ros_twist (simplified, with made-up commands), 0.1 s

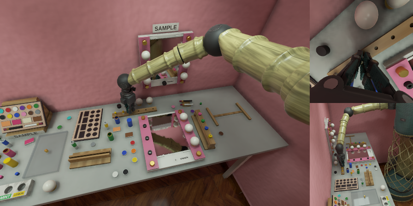R 794 -384 839, -1 0 -100, -100 3 1, 6. Camera 284 7 1541, 43 -55 -72, -79 -61 0

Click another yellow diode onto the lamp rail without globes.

twist: {linear: {x: 0.000, y: -0.002, z: 0.074}, angular: {x: 0.00, y: 0.00, z: 0.00}}
gripper: {position: 0.006}
